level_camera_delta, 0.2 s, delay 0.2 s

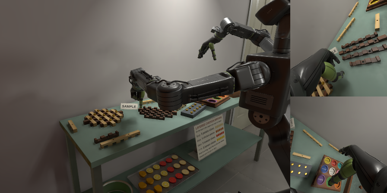R 399 155 1251, 0 100 1, -60 -1 80, 96, tips 15 -12 123, 21 106 124, 4 106 125, -13 107 122, -28 104 102. L -25 393 1023, 1 100 1, 7 1 -100, 17, tips 15 -24 124, 15 -69 125, 7 -43 74, -10 -40 66, -21 -39 59. Base. Camera 484, 0 32 95, 100 0 0

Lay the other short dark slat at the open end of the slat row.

R500500500t500500500 L441497420500476500501t501500500i500500500m500500500r500500500l500500499 B500500500
